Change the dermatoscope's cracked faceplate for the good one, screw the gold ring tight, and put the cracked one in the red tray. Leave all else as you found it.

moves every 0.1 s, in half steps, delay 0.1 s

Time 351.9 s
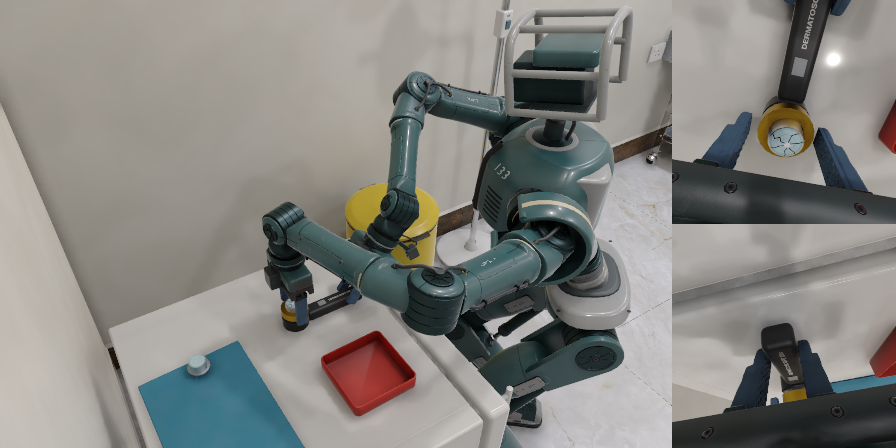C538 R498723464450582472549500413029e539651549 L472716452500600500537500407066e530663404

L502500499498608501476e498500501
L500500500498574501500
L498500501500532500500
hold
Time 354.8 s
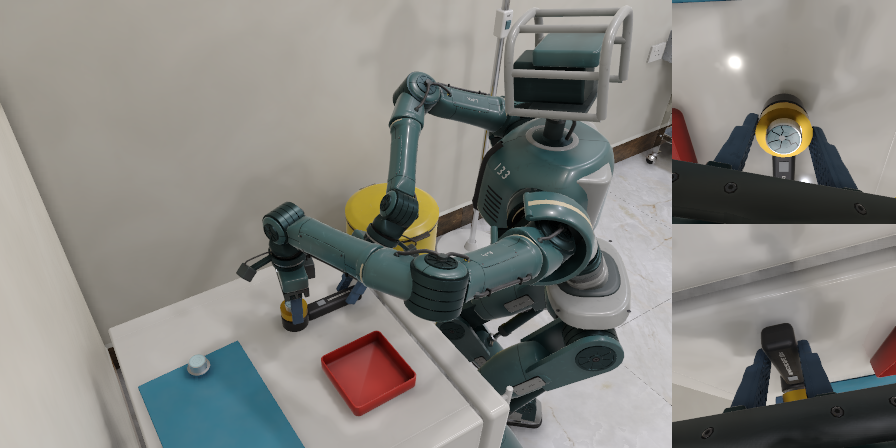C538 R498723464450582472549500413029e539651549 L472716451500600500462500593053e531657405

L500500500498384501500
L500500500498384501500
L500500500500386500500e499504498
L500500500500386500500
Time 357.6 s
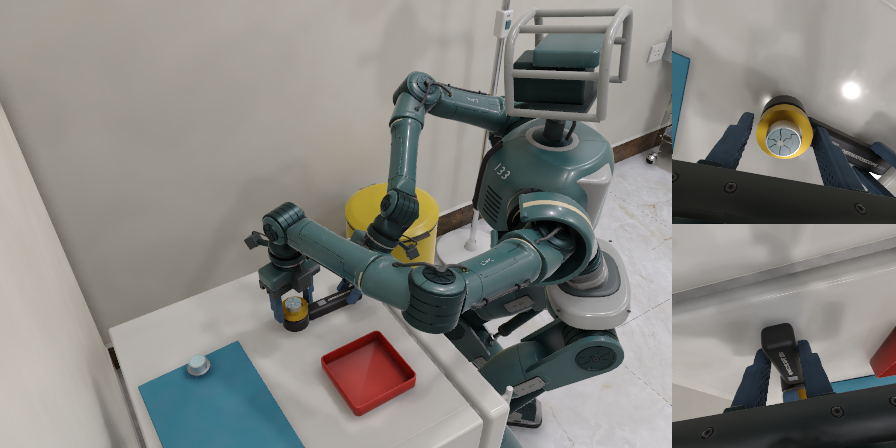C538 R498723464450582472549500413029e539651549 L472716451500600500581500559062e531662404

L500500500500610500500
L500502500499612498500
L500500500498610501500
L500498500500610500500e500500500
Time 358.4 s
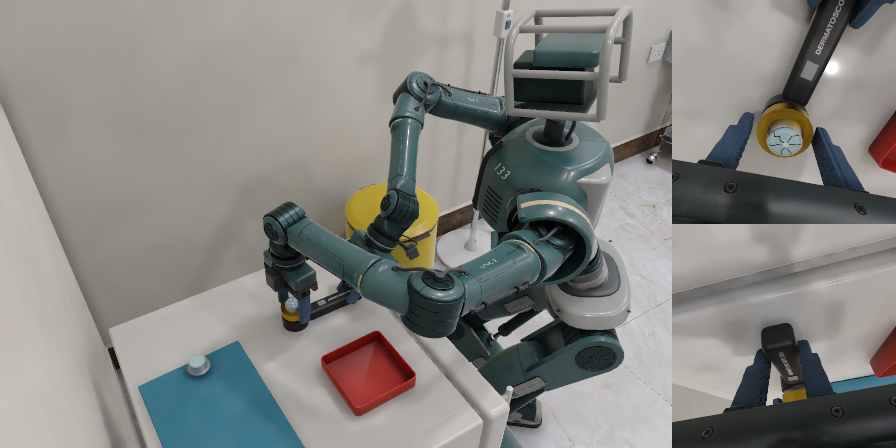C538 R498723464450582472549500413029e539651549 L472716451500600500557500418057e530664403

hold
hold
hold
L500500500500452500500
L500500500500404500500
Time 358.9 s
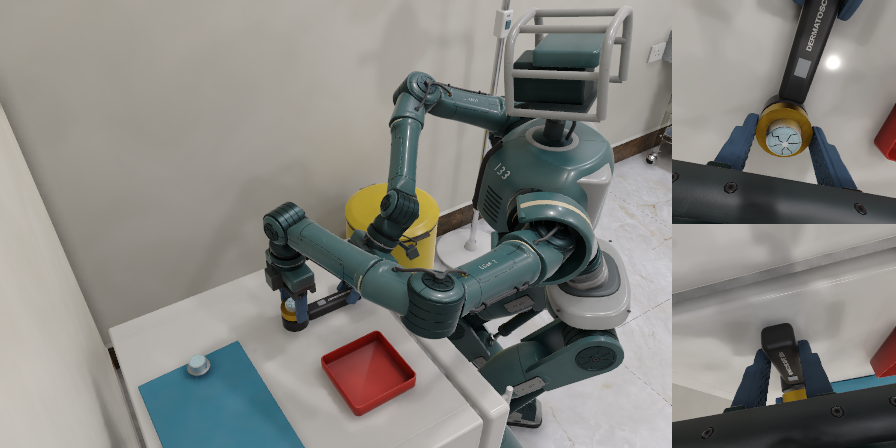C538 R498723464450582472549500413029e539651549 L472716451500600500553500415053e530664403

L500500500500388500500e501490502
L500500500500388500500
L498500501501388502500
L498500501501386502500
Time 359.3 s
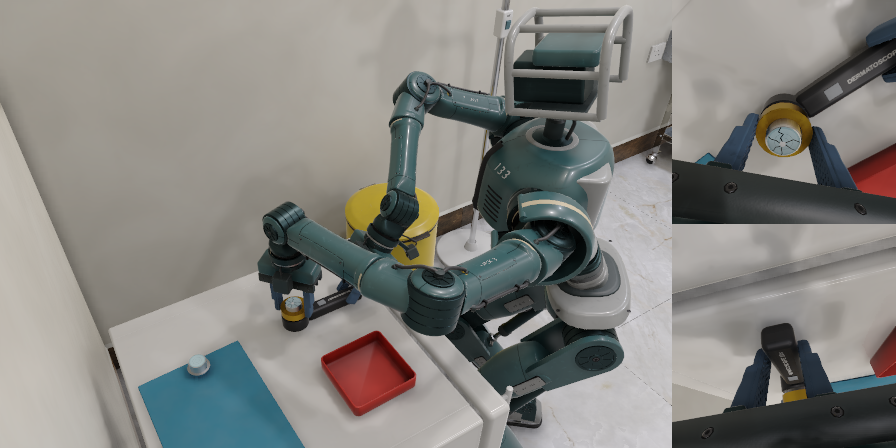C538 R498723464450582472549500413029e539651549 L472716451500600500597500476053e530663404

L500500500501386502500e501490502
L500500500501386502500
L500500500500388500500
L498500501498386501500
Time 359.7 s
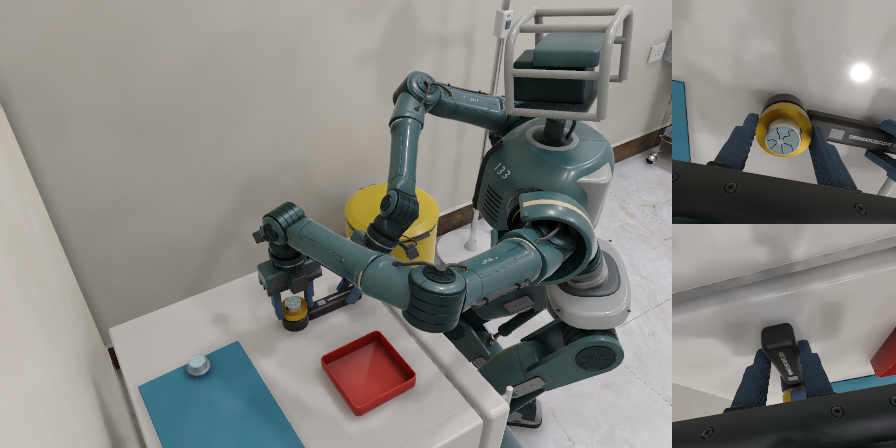C538 R498723464450582472548500413029e539651549 L472716451500600500583499556053e531661404

L498500501498386501500e502488503
L497500499501386502500
L499500498499388503500
L499500498498386501500e502488503
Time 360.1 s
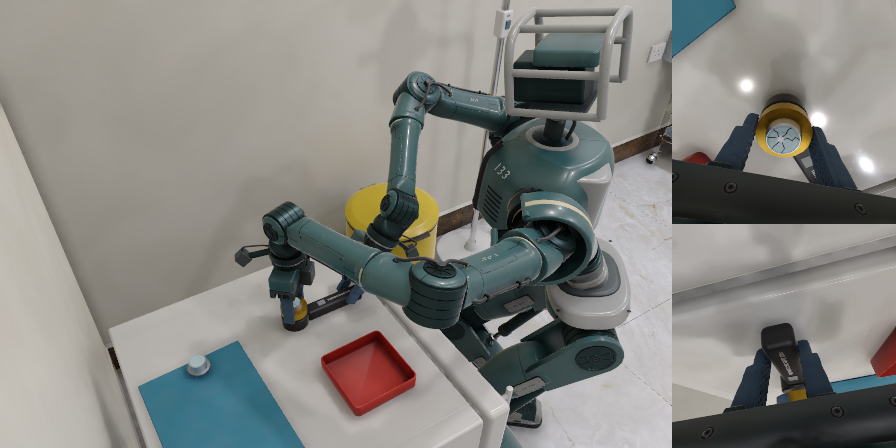C538 R498723464450582472548500412029e539651549 L472716452500600500512500599053e531660404

L500500500500386500500
L498500501500386500500
L499500498500388500500
L499500498500386500500e501488504
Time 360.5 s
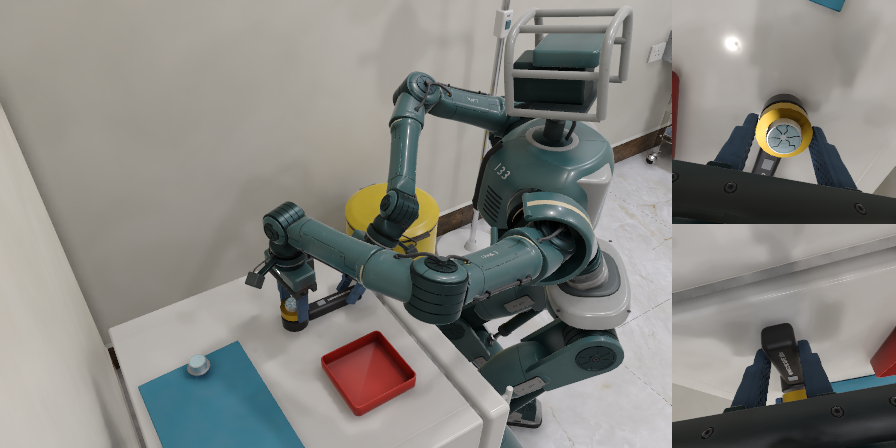C538 R498723464450582472548500413029e539651549 L472716451500600500434500575053e531658405

L500500500500386500500
L500500500500386500500
L500500500500386500500
L500500500500394500500e502486506
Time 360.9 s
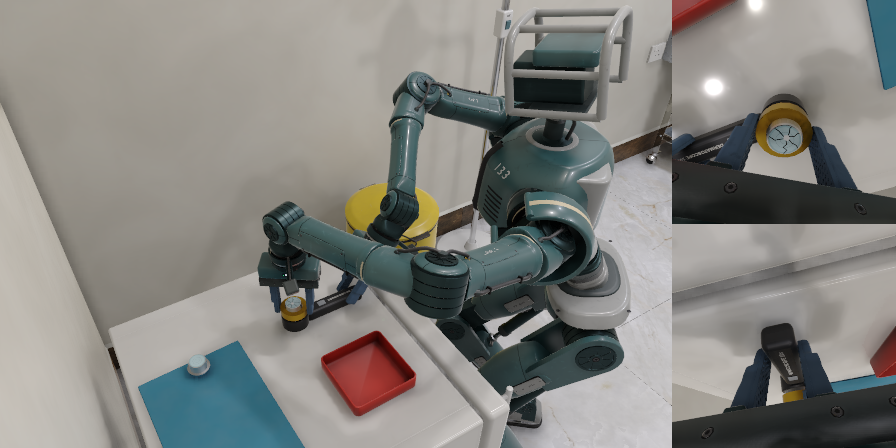C538 R498723464450582472549500413029e539651549 L472716451500600500400500500053e532656405

L500500500500434500500
hold
L498500501500496500500
hold
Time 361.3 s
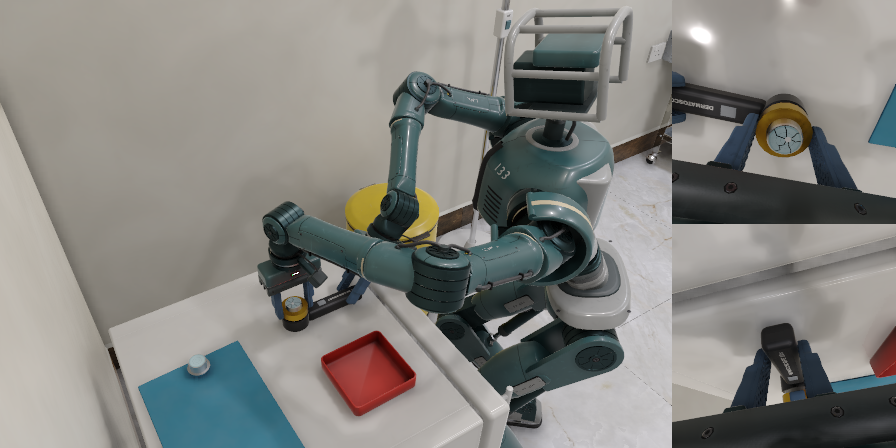C538 R498723464450582472549500413029e539651549 L472716451500600500413500452053e532654406

hold
L500500500500510500510
L500500500500526500509
L500500500500560500500
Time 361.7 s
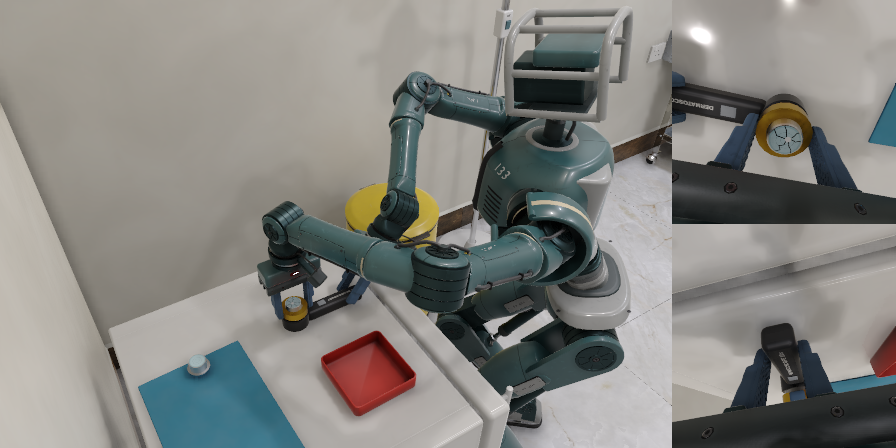C538 R498723464450582472548500413029e539651549 L472716452500600500411500454053e532654406

L499502498500592500500
L499502498500606500500
L502500499500610500500e499508496
L500500500500612500500
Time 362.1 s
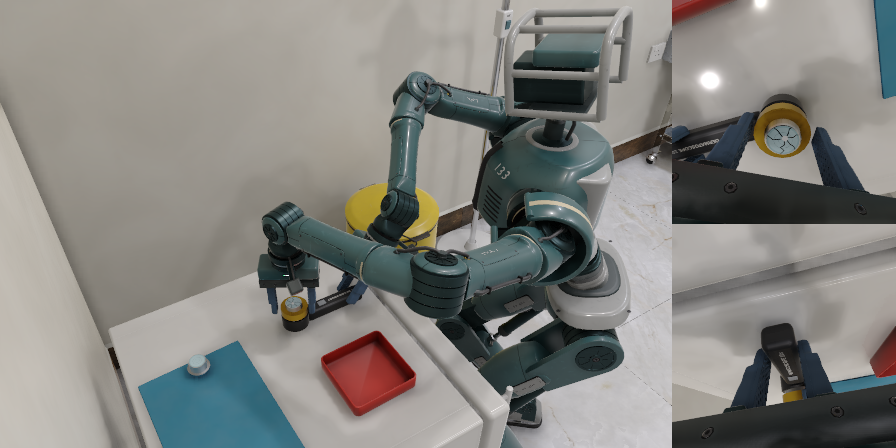C538 R498723464450582472549500413029e539651549 L472716451500600500401500512062e531657405

L500500500500610500500
L500502500500610500500
L500500500500610500500e501506497
L500500500500612500500
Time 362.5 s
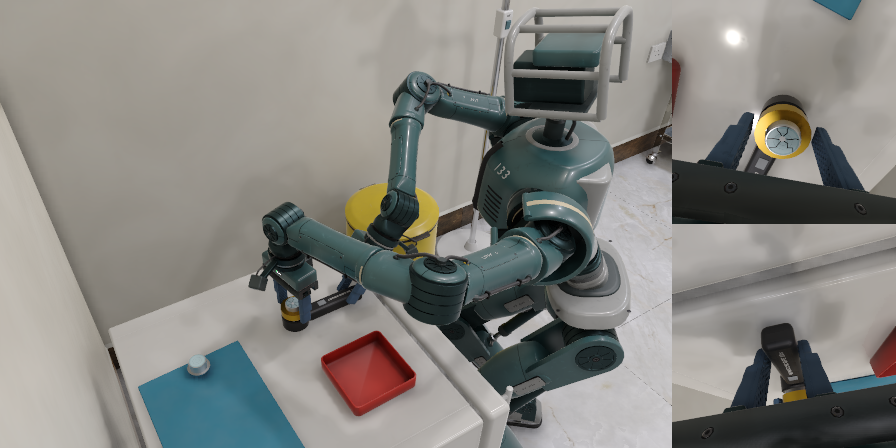C538 R498723464450582472549500413029e539651549 L472716451500600500441500581062e531659404

L500500500500610500500
L500500500500610500500
L500500500500612500500e500502500
L500500500498612501500
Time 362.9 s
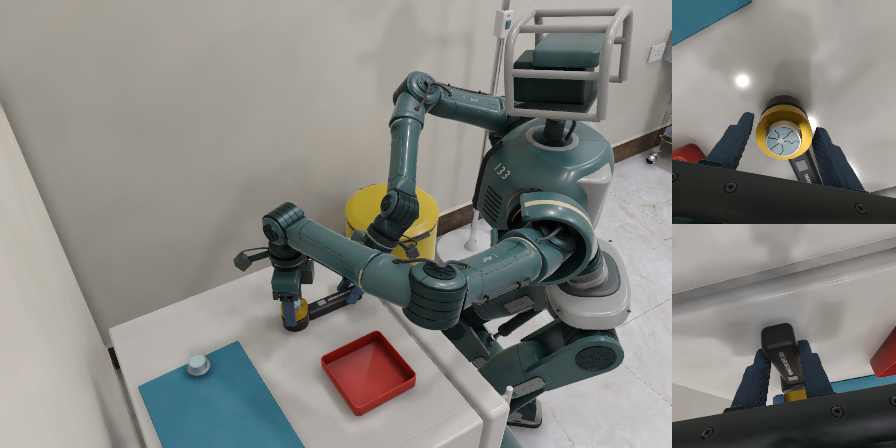C538 R498723464450582472549500413029e539651549 L472716451500600500520500598062e531661404

L500500500500610500500
L500500500499610498500
L500500500500612500500
L500500500500610500500e501504497
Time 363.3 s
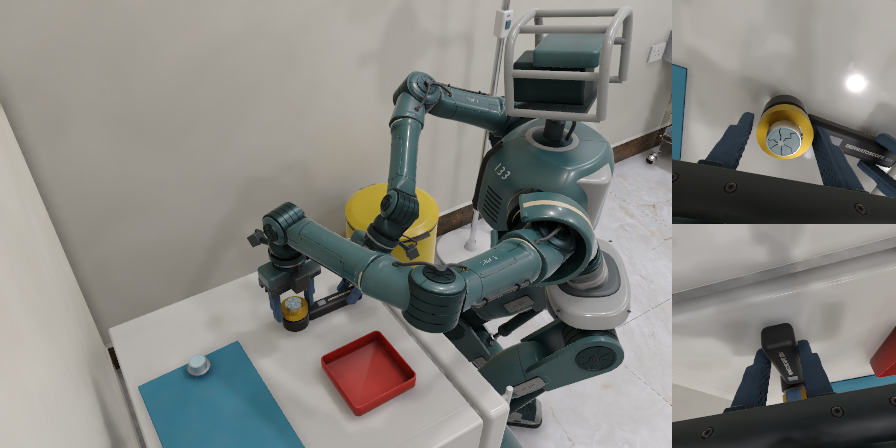C538 R498723464450582472549500413029e539651549 L472716451500600500586500551062e531662404

L502500499499610498500
L500500500500612500500
L500500500500612500500
L500500500500612500500e500502500
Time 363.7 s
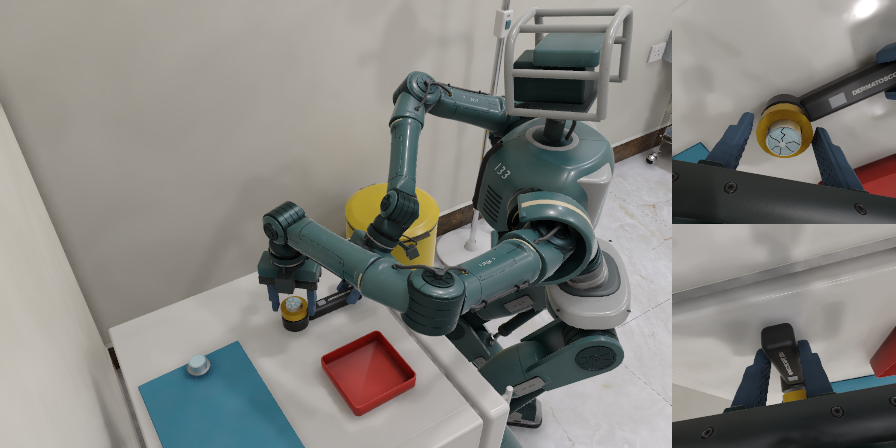C538 R498723464450582472549500413029e539651549 L472716451500600500596500471062e530663403

L500500500499602498480
L500500500499564498500
L500500500500524500500
hold
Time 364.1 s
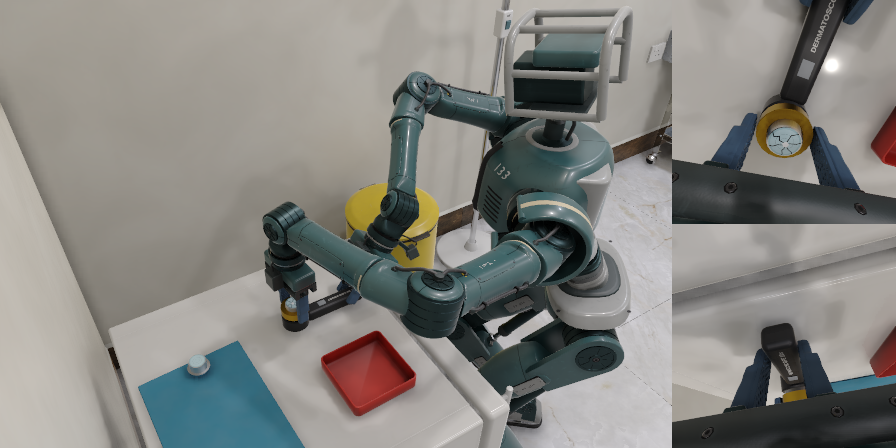C538 R498723464450582472549500413029e539651549 L472716451500600500555500417053e530664404

hold
hold
L500500500500452500500
L500500500500406500500
L500500500501388502500e501488502
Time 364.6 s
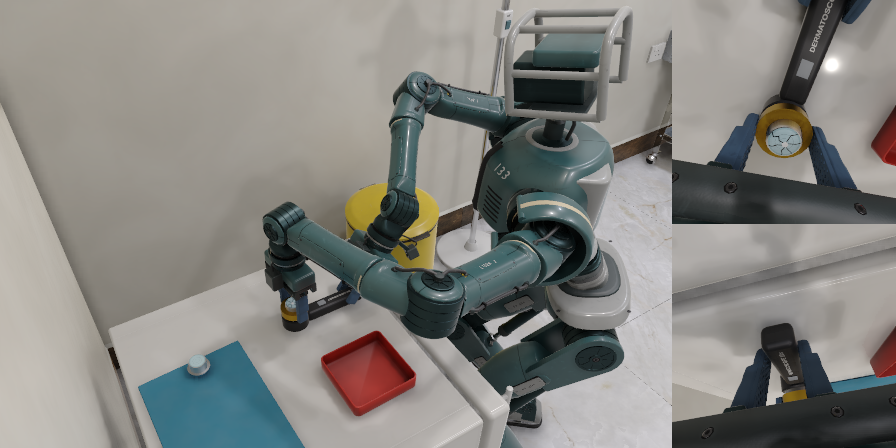C538 R498723464450582472549500413029e539651549 L472716451500600500564500424052e530664403

L498500501501386502500
L498500501501386502500
L498500501499388503500
L500500500499388503500
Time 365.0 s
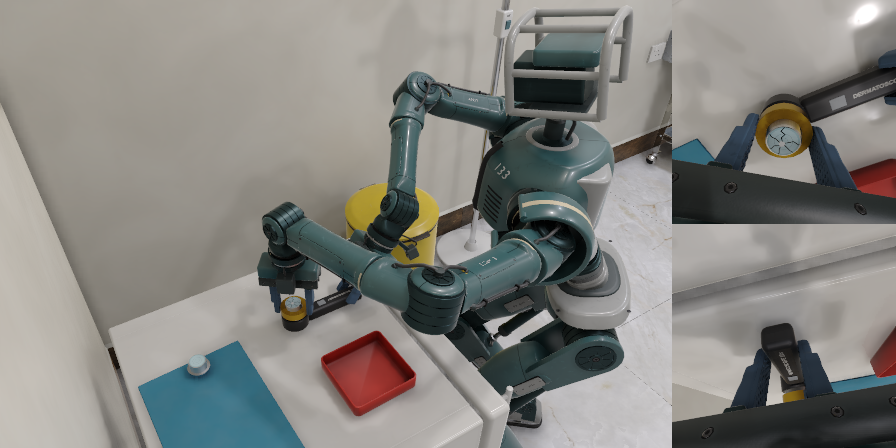C538 R498723464450582472548500413029e539651549 L472716451501600500600499497052e530662404

L500500500499388503500e503490501
L499500498499386503500
L497500499499386503500
L497500499499386503500
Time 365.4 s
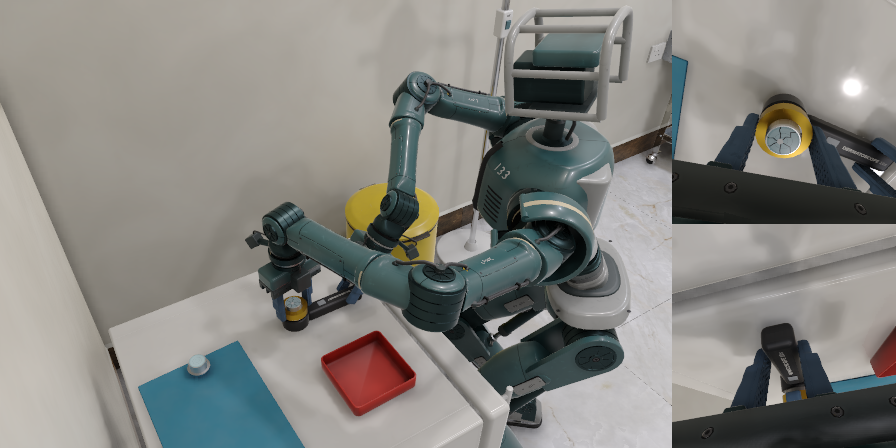C538 R498723464450582472549500413029e539651549 L472716451501600500569499572052e531661404

L498500501498386501500e502486503
L500500500498386501500
L500500500498386501500
L500500500498388501500
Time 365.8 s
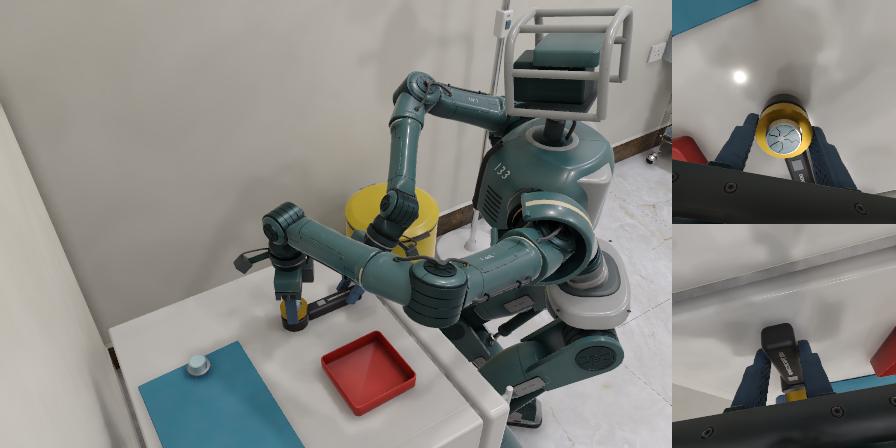C538 R498723464450582472548500412029e539651549 L472716451500600500490500600052e531659404

L499500498500388500500e501488504
L499500498500388500500
L499500498498386501500
L500500500500384500500
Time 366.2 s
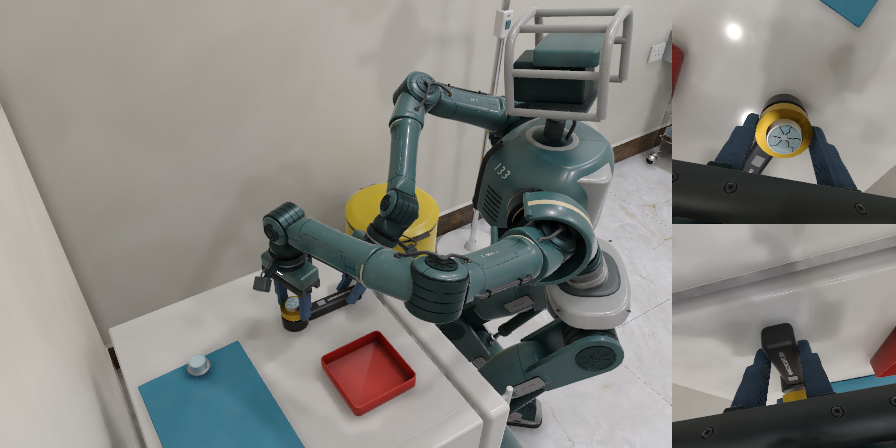C538 R498723464450582472549500413029e539651549 L472716451500600500420500560052e531657405

L500500500500386500500e502486506
L498500501500388500500
L498500501500396500500
L500500500500432500500
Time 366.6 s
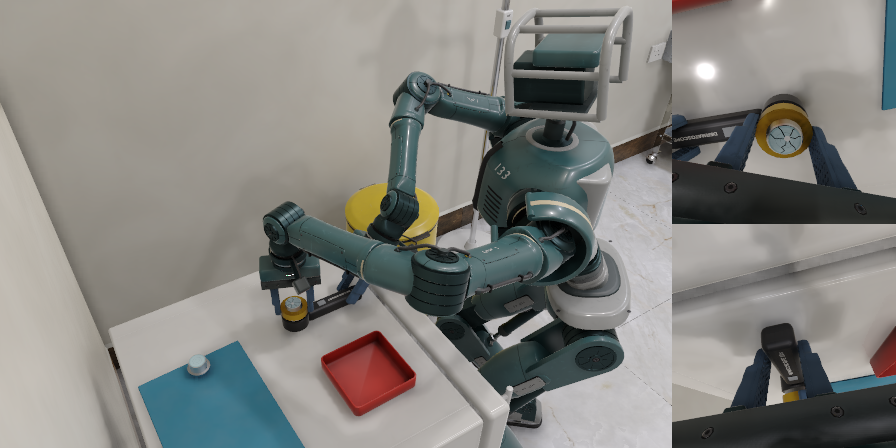C538 R498723464450582472549500413029e539651549 L472716451500600500402500479052e532655406

hold
hold
L500500500500500500500
L500500500500502500510
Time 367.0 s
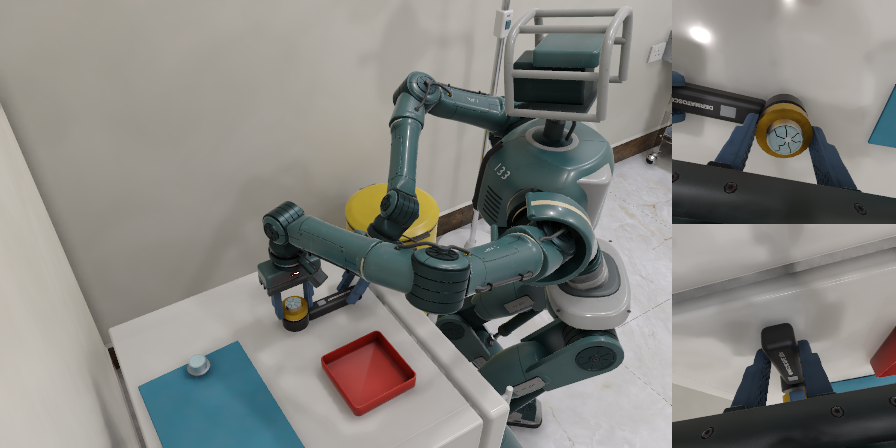C538 R498723464450582472549500413029e539651549 L472716451500600500413500451052e532654406

L500500500500510500500
L500500500500524500500
L500500500500558500500
L500500500500592500500
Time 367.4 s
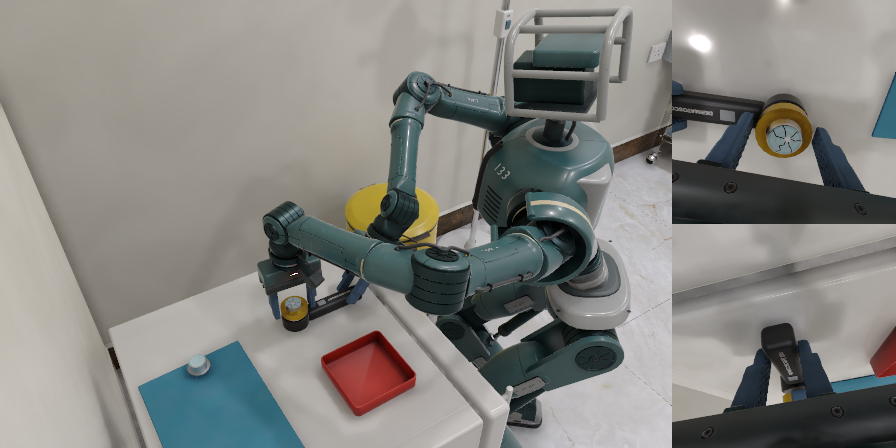C538 R498723464450582472549500413029e539651549 L472716451500600500407500464062e532655406

L500500500500608500500e499504498
L500502500500612500500
L500500500500610500500
L499500498499610498500
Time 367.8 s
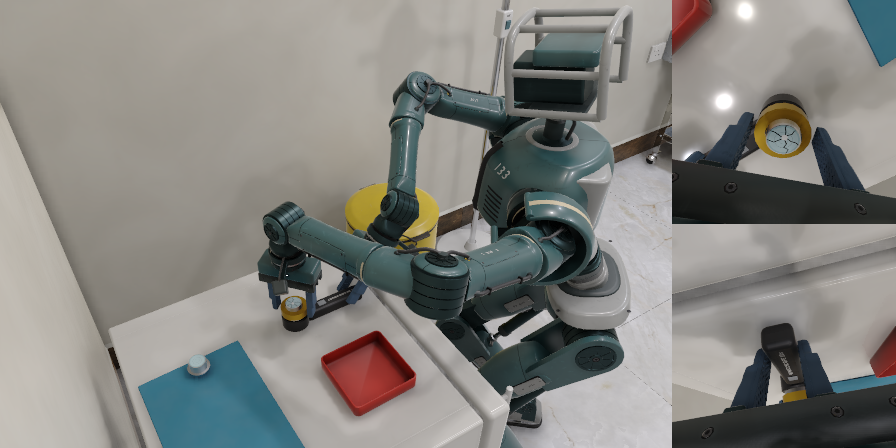C538 R498723464450582472549500413029e539651549 L472716452500600500409500542062e532656405

L500500500500610500500
L500502500500610500500
L500500500500610500500e501506497
L500500500500610500500
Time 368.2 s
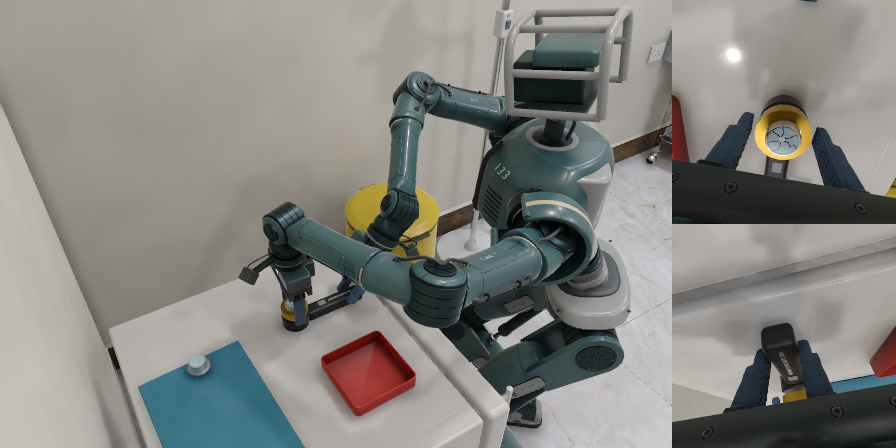C538 R498723464450582472549500413029e539651549 L472716451500600500469500595062e531659404

L500500500500612500500
L500500500500612500500e501506497
L500500500500612500500
L500500500500610500500
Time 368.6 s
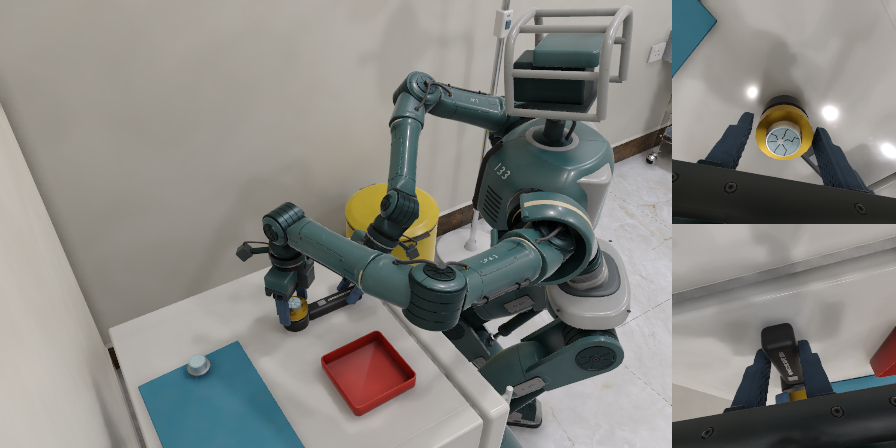C538 R498723464450582472549500413029e539651549 L472716451500600500549500587062e531661404

L500500500500612500500
L500500500500612500500e500500500
L500500500499612498500
L500500500500610500500
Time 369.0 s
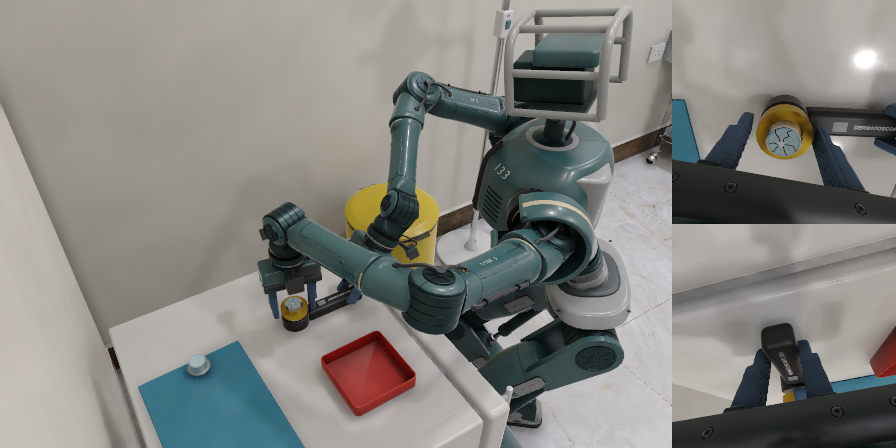C538 R498723464450582472549500413029e539651549 L472716451500600500598500522062e531662404

L500500500500612500500
L499500498500610500500
L500500500500610500500e498500501
L500500500500604500479
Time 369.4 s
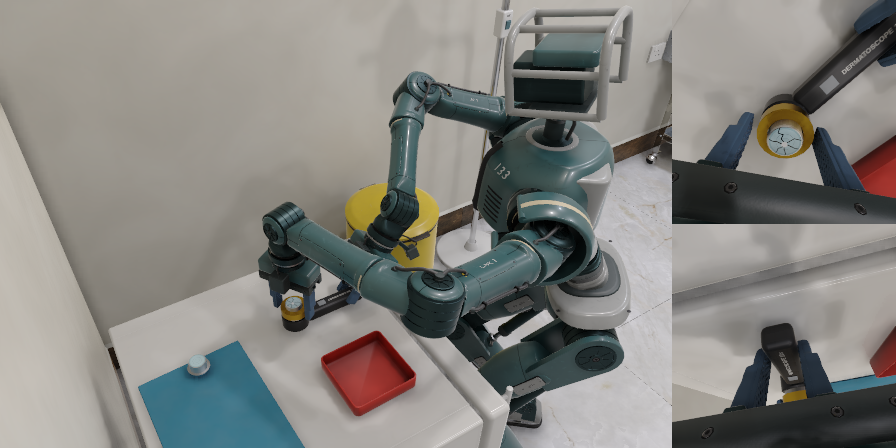C538 R498723464450582472549500413029e539651549 L472716451500600500582500443062e530664403

L500498500500566500500
hold
L500500500
L500500500500500500500
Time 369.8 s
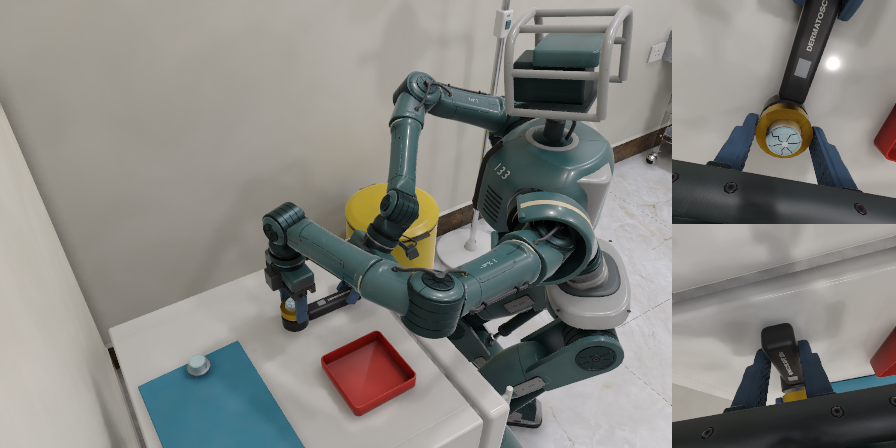C538 R498723464450582472549500413029e539651549 L472716451500600500554500416053e530664403

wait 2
L500500500500452500500
L500500500500406500500
L500500500500388500500
L500500500500388500500e501490502
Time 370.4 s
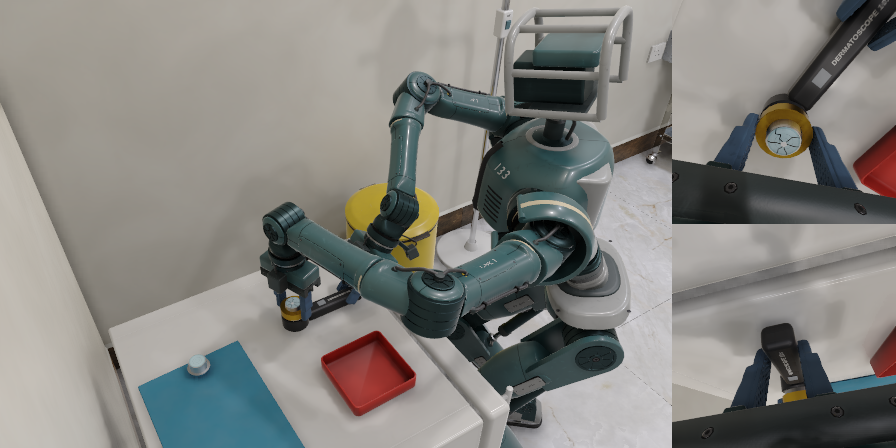C538 R498723464450582472549500413029e539651549 L472716451500600500585500447053e530664403

L500500500500386500500
L500500500500388500500
L498500501498388501500
L498500501498386501500e502490503
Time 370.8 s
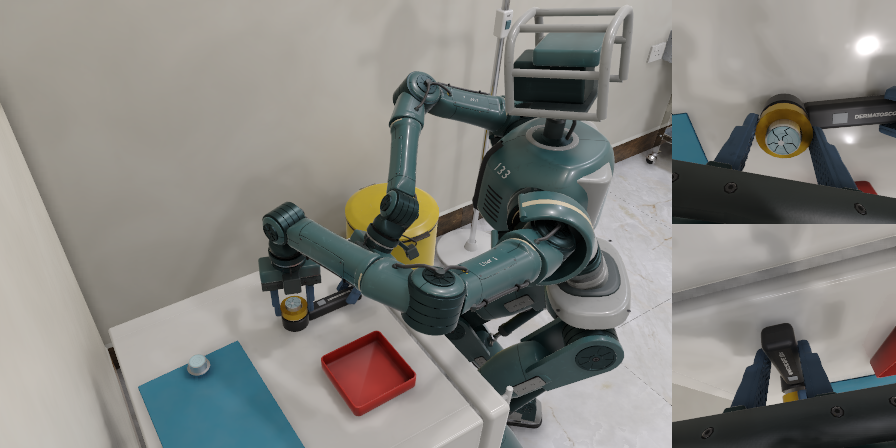C538 R498723464450582472549500413029e539651549 L472716451500600500596500528053e530662404

L498500501501386502500
L500500500501386502500
L499500498499388503500e501488502
L497500499498388501500
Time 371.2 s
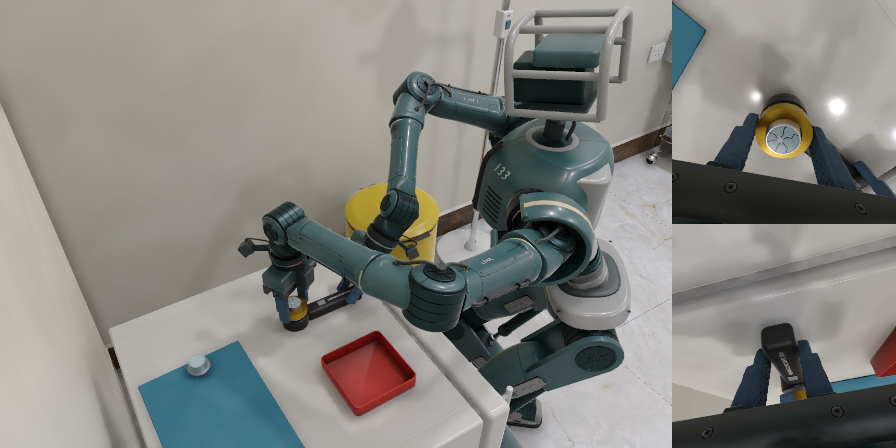C538 R498723464450582472548500413029e539651549 L472716451500600500542500591053e531661404

L498500501498386501500
L500500500498384501500
L500500500500388500500e502488503
L499500498500388500500
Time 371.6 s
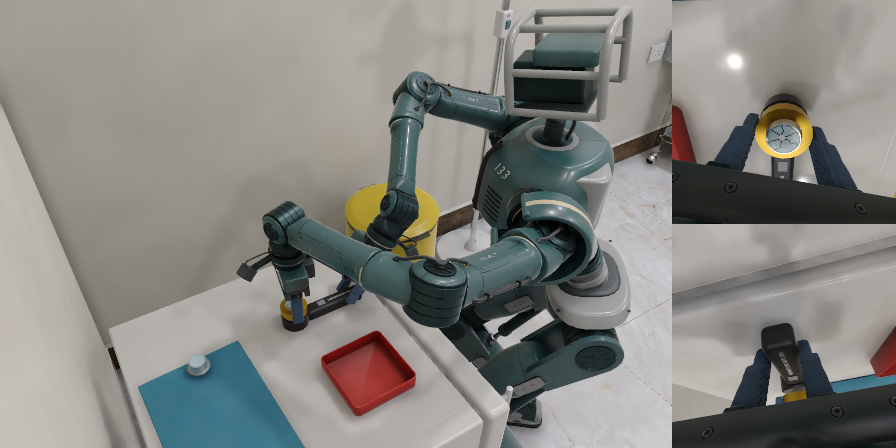C538 R498723464450582472548500413029e539651549 L472716451500600500460500592053e531659404

L499500498498386501500
L499500498498386501500
L500500500500386500500e502488503
L500500500500386500500
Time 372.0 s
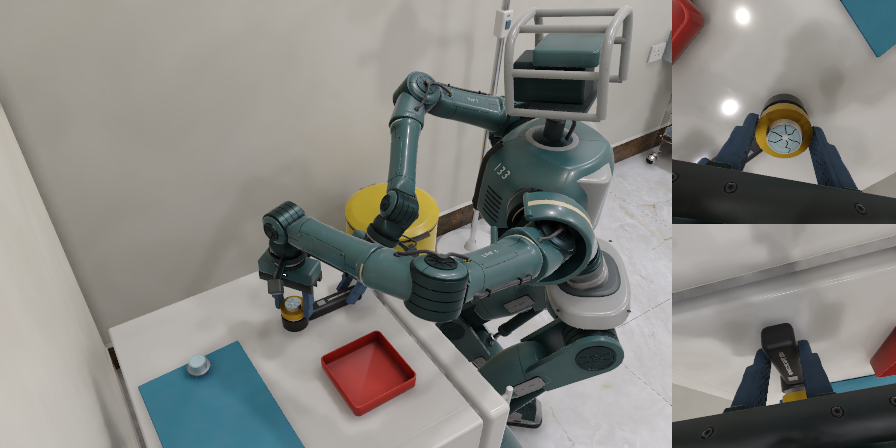C538 R498723464450582472549500413029e539651549 L472716451500600500405500532053e531657405

L500500500500386500500
L500500500500394500500
L500500500500434500500
L500500500500476500500
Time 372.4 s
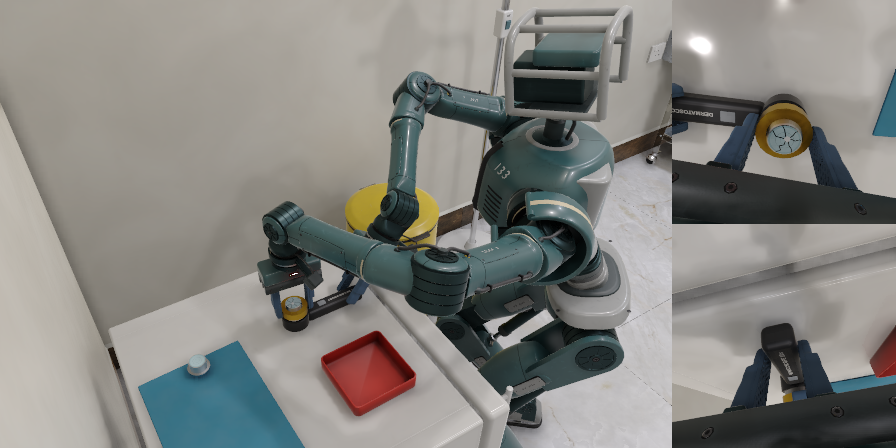C538 R498723464450582472549500413029e539651549 L472716451500600500411500455053e532655406

hold
hold
L500500500500510500510
L500500500500526500509
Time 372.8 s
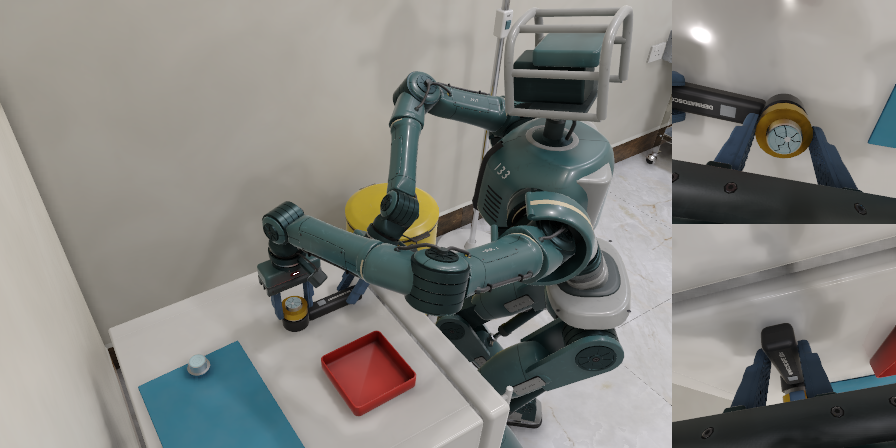C538 R498723464450582472549500413029e539651549 L472716451500600500412500452053e532655406

L500502500500560500500e500500500
L500502500500592500500
L500500500500608500500
L500500500500610500500
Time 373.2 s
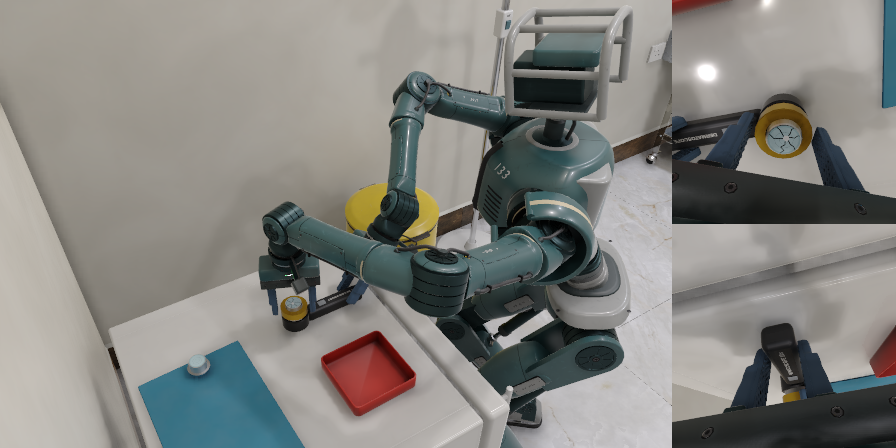C538 R498723464450582472549500413029e539651549 L472716451500600500400500501062e532656405

L500500500500612500500
L500500500500610500500e499506498
L500502500500610500500
L500500500500612500500
